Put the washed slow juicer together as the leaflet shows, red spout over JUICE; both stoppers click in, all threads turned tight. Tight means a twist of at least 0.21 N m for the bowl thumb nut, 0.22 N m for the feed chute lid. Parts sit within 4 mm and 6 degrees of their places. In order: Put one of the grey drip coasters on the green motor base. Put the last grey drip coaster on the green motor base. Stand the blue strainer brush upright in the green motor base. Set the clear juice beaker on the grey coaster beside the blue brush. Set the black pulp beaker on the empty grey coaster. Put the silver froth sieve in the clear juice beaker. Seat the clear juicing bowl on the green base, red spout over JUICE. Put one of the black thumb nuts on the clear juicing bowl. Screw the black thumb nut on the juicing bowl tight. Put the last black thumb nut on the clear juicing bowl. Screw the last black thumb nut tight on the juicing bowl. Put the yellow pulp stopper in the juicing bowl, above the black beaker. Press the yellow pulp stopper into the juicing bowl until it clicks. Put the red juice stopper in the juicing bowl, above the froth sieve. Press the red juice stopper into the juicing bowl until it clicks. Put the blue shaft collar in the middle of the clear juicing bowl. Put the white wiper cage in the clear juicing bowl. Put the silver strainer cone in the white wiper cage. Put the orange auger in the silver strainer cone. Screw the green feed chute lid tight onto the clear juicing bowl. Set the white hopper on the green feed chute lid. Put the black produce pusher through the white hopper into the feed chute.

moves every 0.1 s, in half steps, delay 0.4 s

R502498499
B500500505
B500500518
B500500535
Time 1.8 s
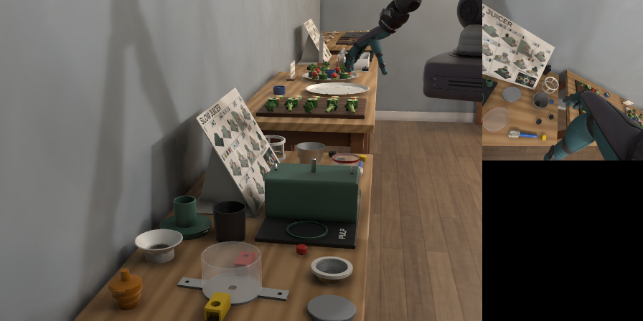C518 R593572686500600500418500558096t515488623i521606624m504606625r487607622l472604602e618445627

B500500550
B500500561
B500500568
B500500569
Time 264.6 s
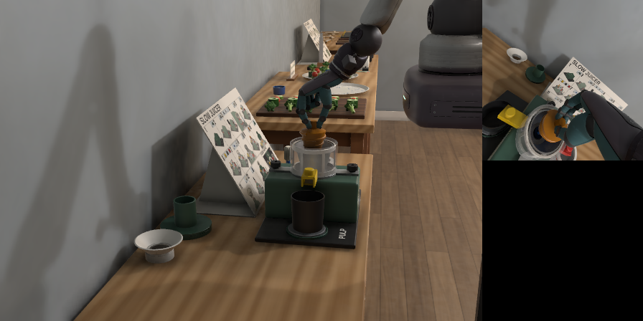C518 R542591599497600502403497526007t515533624i524556625m506555625r490543556l478542551e612462601

hold
hold
R502508498
R502518498
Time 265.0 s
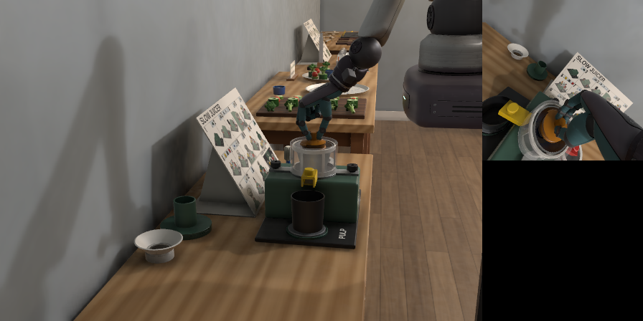C518 R542597599497600503403497526007t514533624i524556625m506555625r490543556l478542551e609468607

R500522498
R500518500
R500512498
hold
hold
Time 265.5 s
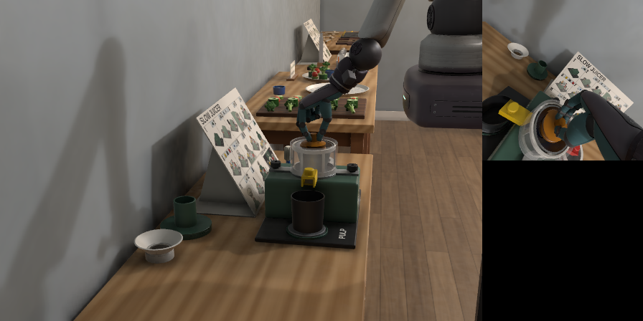C518 R542599599497600503403497526007t514533624i524556625m506555625r490543556l478542551e608470608

hold
hold
hold
Rt501506498i499497499m500497498
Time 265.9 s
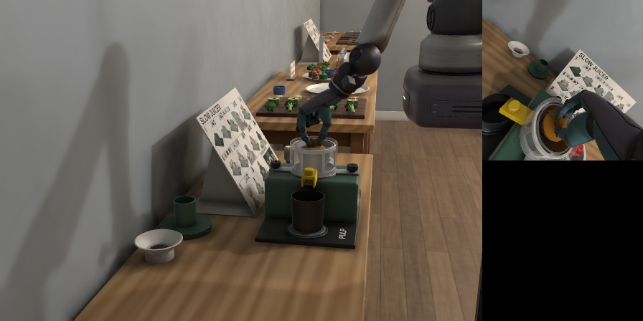C518 R542601599497600503403497526007t514533624i524556625m506555625r490543556l478542551e607472610

Rt501500500i500499500m500499500
Rt500498500i500502500m500502500
Rt500496500i500504500m500504500
R502500500t500490500i501512500m500514500r500499502l500499501
Rt500478500i500524500m500528500r500499504l500499503
Rt500474500i500529500m500530500l500499503
Rt500481500i499521500m500521500r500499507l501498505
Rm500509500r500499505l500500503
Ri500506500r500499505l500500503
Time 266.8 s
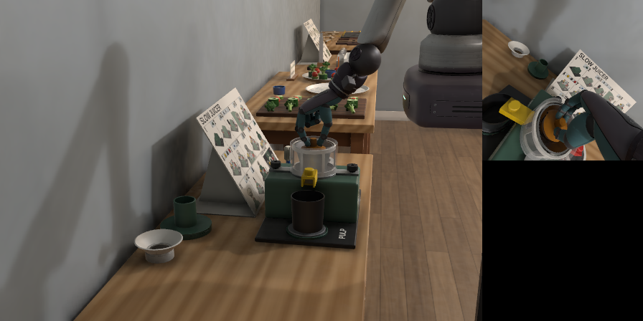C518 R542601599497600503403497526017t514528624i524561625m506560625r490542557l478542551e607472610

Rt500494499i500507499r500500502l500500502
Rt500493499i500508499m500503500
Rt500491499i501508499r500500501
Ri501509500l501500501
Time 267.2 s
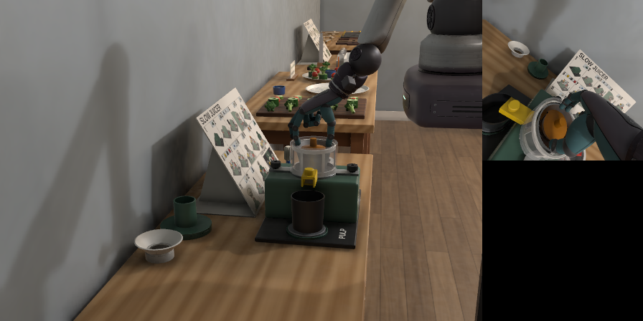C518 R542601599497600503403497526063t515509625i523585626m506588625r490541563l478539556e608472610

Rt500489500m500502501
Rt500488500i501510500
Rt500488499
Rt500487498i501512498
R496484496t500486498
R488454494t499485498i501513498
R460442489500496500500i500506500m500499500
R419456483500490500500t500503501i500497501
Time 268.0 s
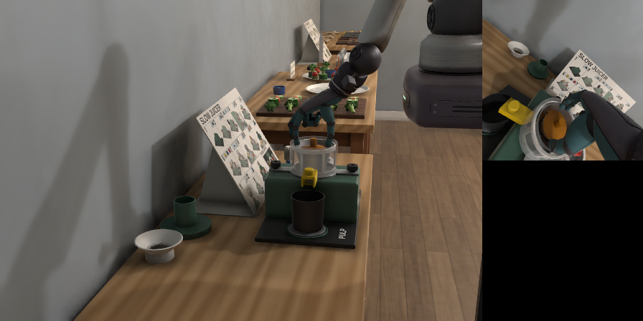C518 R542601599497600503403497526065t515509625i523586626m506590626r490540566l479540559e608472610

R385482476498486500500t500508501i499493501
R363500472498482498500t500509501i500494500
R357510470498482498500
R357516468500482498500
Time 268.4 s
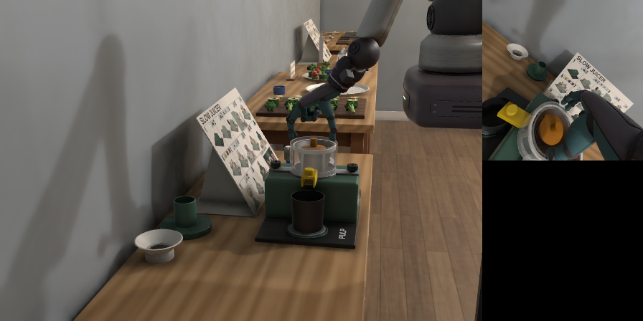C518 R540596599497600503403497526085t515494623i524598624m506591626r490540566l479540559e607467606

R361524468500484500500i500499500
R363532468498484500500
R365542470498484500500
R367550472500484500500
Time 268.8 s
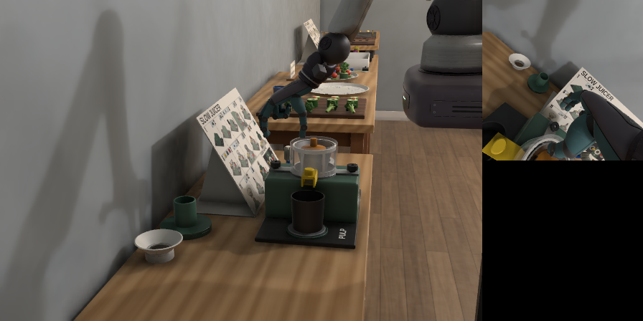C518 R520595595498600502401498517072t515503624i524590625m506590626r490540566l479540559e589466603

R371558472500484500500
R373564472500484500500
R375566472500484500500
R377568472500484500500
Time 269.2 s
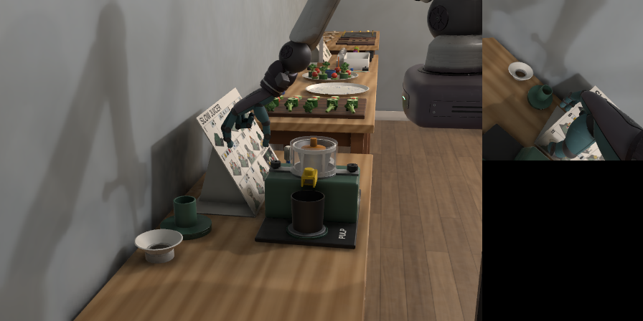C518 R498599591499600501400499508071t515504624i524590625m506590626r490540566l479540559e570472601

R391572475500486500500
R415576481500490500500
R448566488
R474542495
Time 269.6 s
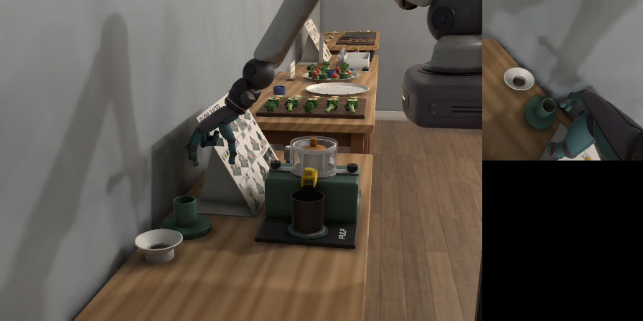C518 R477610586500600500400500499071t515504624i524590625m506590626r490540566l479540559e553484597

hold
hold
hold
R502500500
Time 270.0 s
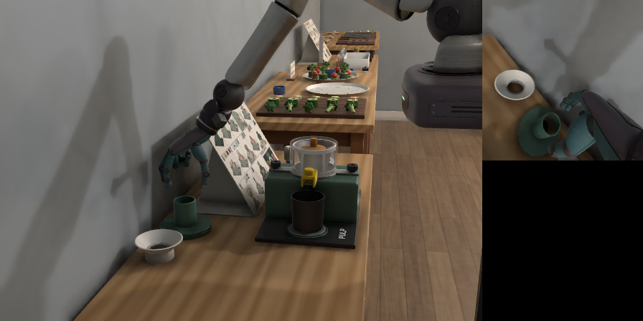C518 R461621583500600500400500492071t515504624i524590625m506590626r490540566l479540559e541499594

R502502500
R502518500500498500500
R504538500
R504552500
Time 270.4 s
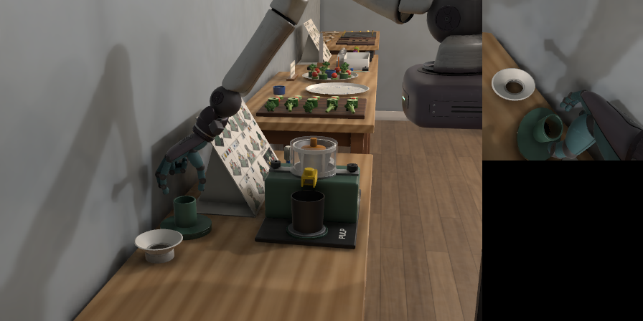C518 R460624583500600500400500492071t515504624i524590625m506590626r490540566l479540559e540502594

R504556500
R502546500
R502534500
R502518500
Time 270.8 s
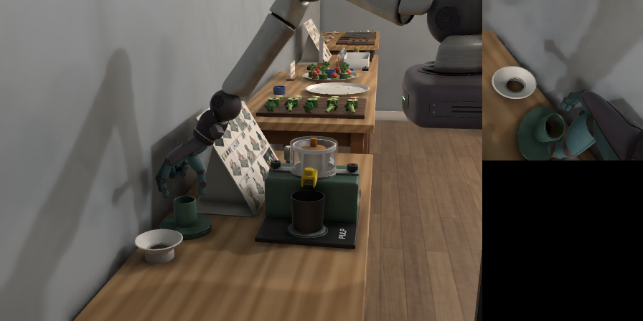C518 R460628583500600500400500491071t515504624i524590625m506590626r490540566l479540559e540504594

hold
R502502500
hold
hold
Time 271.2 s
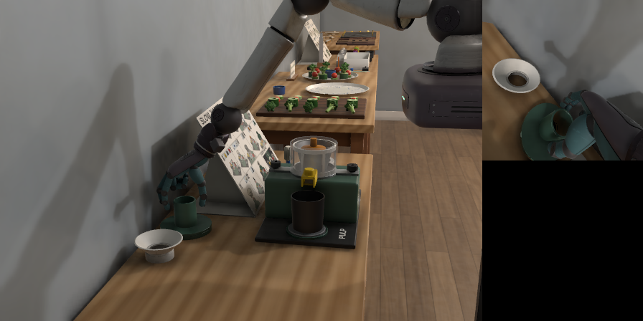C518 R460635583500600500400500491071t515504624i524590625m506590626r490540566l479540559e539511595

hold
Rt500506500i500494500m500495499
hold
Rt500506500i500494500m500495499
Rt500505500i500494500m500495500
Rt500505500i500494500m500495500
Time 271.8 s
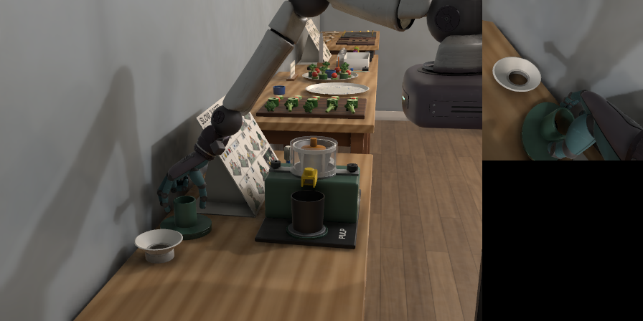C518 R460636583500600500400500491071t515504624i524589625m506590626r490540566l479540559e539513596

Rt500504500i500495500m500495500
Rt500504500i500495500m500495500
Rt500499500i500500501m500495500
Rt500504500i500498500m500499500
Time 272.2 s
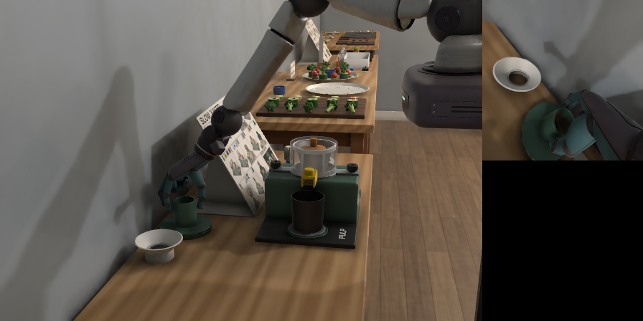C518 R460636583500600500400500491056t515511624i524581625m506583625r490540566l479540559e539513596

Rt501516498i499493499m500495499r500500498l500500499
Rt502528495i499488497m500490497r500500497l500500497
Rt502530494i499486498m499487497
Rt502530493i498484497m499485496r500500497
Rr500500497l501501498
R502480500l501501498
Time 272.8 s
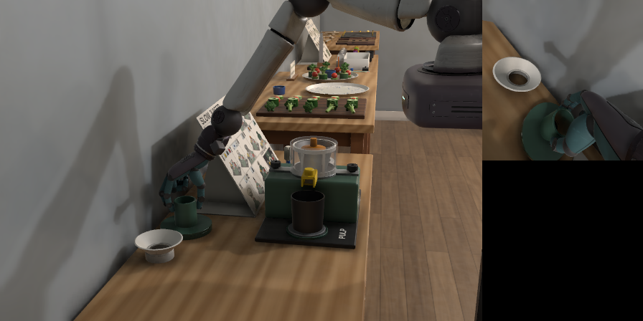C518 R460636583500600500400500491050t515514624i524578625m506579625r490540565l479540558e539513596

R502446500r500500497l501501498
R502408500l500500498
R502380500r500501497l500500498
R504364500
R504358500r500501498l500501498
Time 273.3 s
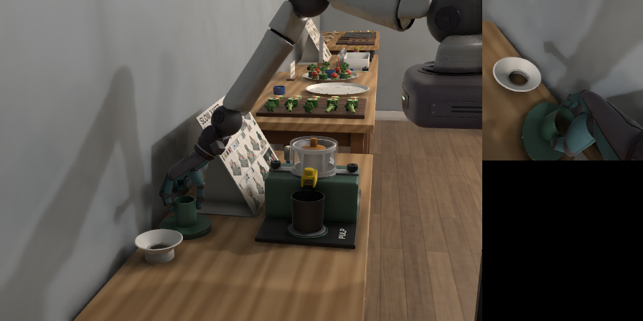C518 R460635583500600500400500491048t515515624i524578625m506578625r490540561l479540555e539512596

R516358501
R532362505500502500500r500501498
R554370510
R578384514500504500500
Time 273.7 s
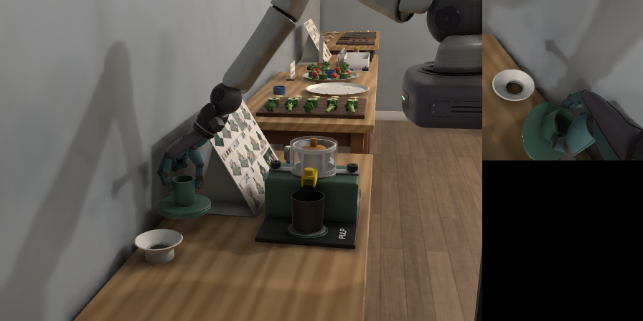C518 R460619583500600500400500491048t515515624i523578625m506578625r490541558l479541553e541498593

R597398519498506500500r499501499
R609410521498508500500
R617418522500508500500
R621426524500506498500
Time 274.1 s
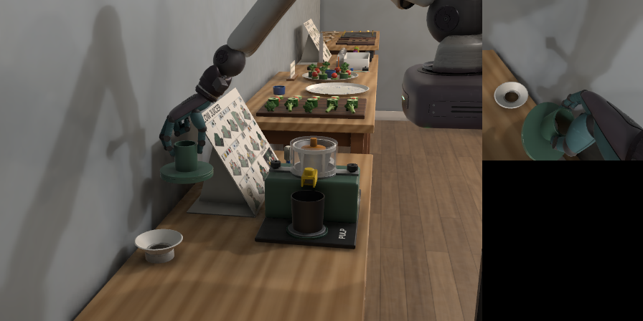C518 R464597583500600500400500492048t515515624i523578625m506578625r490542556l478542551e549479590

R627436524500506498500
R633448526500508498500
R637466526500508500500
R639484528500508500500
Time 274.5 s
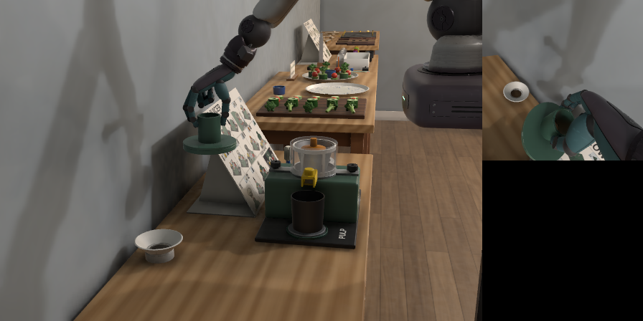C518 R480582587499600500400499496048t515515624i523578625m506578625r490542556l478542551e566464590

R639502528498508500500
R639516528498508500500
R639528526500508498500
R637534524500508498500
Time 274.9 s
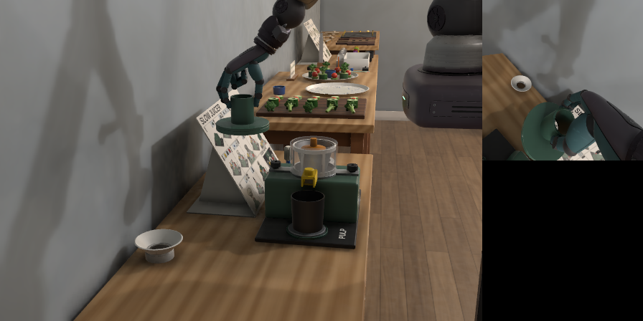C518 R501573591500600500400500500048t515515624i523578625m506578625r490542556l478542551e586455590

R625540522500508500500
R603546517500506500500t501529493r500501500
R570540512500504500500
R538528507
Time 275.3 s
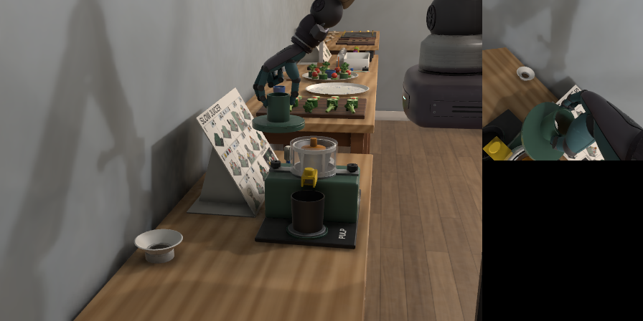C518 R523574595499600500400499505048t515515624i523578625m506578625r490542556l478542551e606455593

R516512501
hold
hold
hold
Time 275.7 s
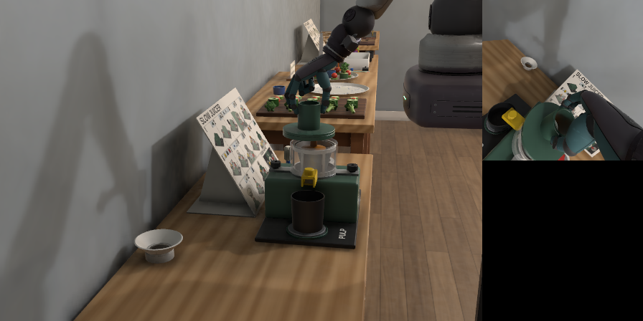C518 R540581599499600500400499508048t514515624i523578625m506578625r490543556l478542551e622460597

R502504498500500498500
R502512498498500496500
R502520498
R500526498
R500522498500500500500
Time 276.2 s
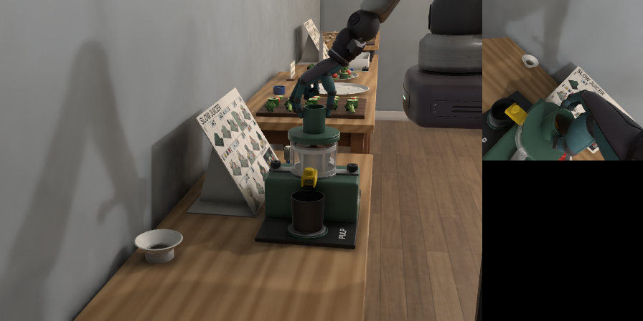C518 R542583599500600500400500508048t514515624i523578625m506578625r490543556l478542551e623461598

hold
hold
hold
hold
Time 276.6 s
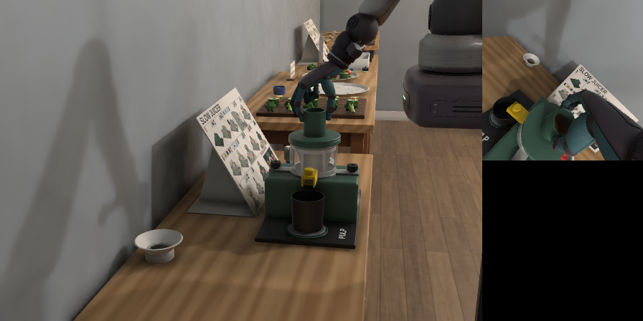C518 R543586599501600499400501509048t514515624i523578625m506578625r490543556l478542551e621462600

R502500498500540500500e466480487
R500502498500580500500
R500502500500614498500
R502502500500626498500e369464466
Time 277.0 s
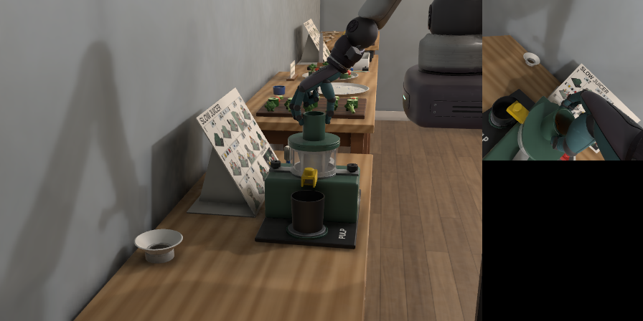C518 R542587599501600499400501508048t514515624i524578625m506578625r490543556l478542551e620464601

R502502502502630498500
R504502502502630498500t505530493i499486498e375498480
R504502502502630498500
R504502500500630498500e396520493
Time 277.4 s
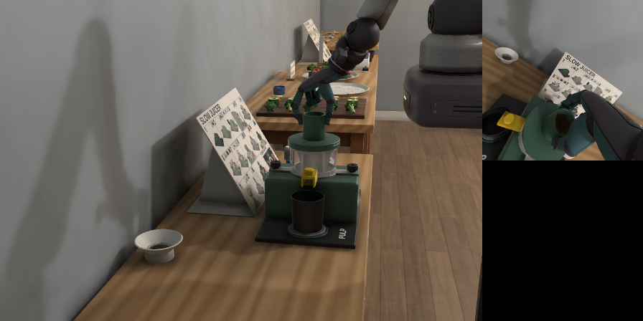C518 R542587599500600498412501548048t512514624i523577625m506578625r490543556l478542551e611459598

R504502498500630498500
R502502498500632498500e422536508
R502502498500632498500
R502502498500632498500
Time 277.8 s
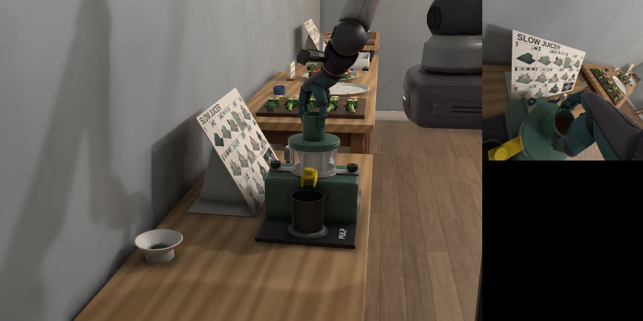C518 R542588599499600498465501594048t513514624i524576625m506578625r490543556l478542551e592457595

R502502498498630498500t505531493
R502502498498630500500e471544529
R502502498498630500500
R502502498500624500500
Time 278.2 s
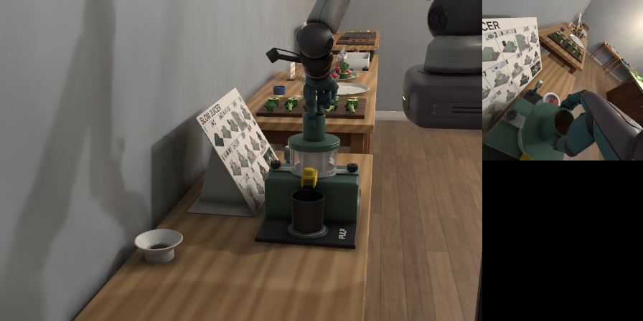C518 R542588599498600500536501593048t513514624i524576625m506578625r490543556l478542551e579462595

R500502498500590500500
R500502498500552500500
hold
hold
